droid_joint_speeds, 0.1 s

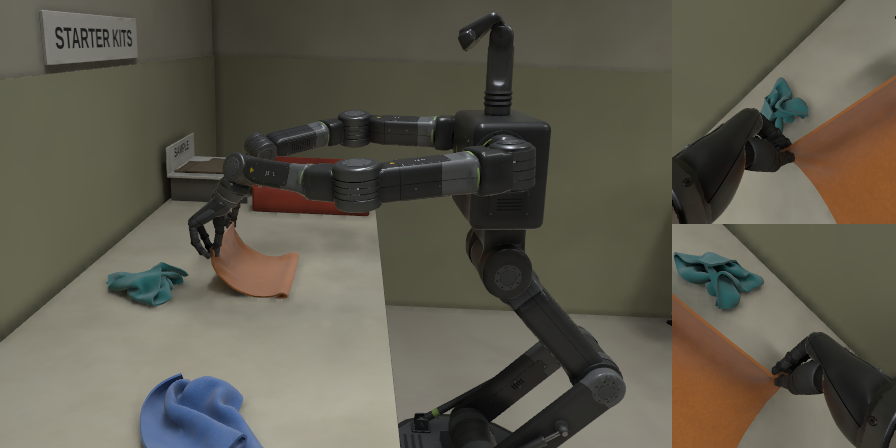R joints 92 18 -99 55 75 -57 40, 679 -118 109, -10 0 -99, 99 7 -10, 0, tips 14 39 126, 26 50 126, 4 55 127, -13 47 122, -28 49 109. L joints 87 17 -86 54 66 -62 37, 680 113 109, -11 1 -99, -99 8 11, 0, tips 15 -37 126, 22 -50 126, 4 -52 127, -12 -47 121, -28 -49 109. Torso joints 282. Base. Camera 375 1477 602, 1 -96 -29, -100 -2 4

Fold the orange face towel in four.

[0.19, 0.10, -0.12, 0.21, 0.12, -0.05, 0.09, 1.00, 0.000, 0.000, 0.000, 0.000, 0.000, 0.000, 0.000, 0.000, 0.000, 0.000, 0.000, 0.000, 0.000, 0.000, 0.000, 0.19, 0.12, -0.13, 0.25, 0.14, -0.10, 0.12, 1.00, 0.000, 0.000, 0.000, 0.000, 0.000, 0.000, 0.000, 0.000, 0.000, 0.000, 0.000, 0.000, 0.000, 0.000, 0.000, -0.001, 0.000, 0.000, 0.00]
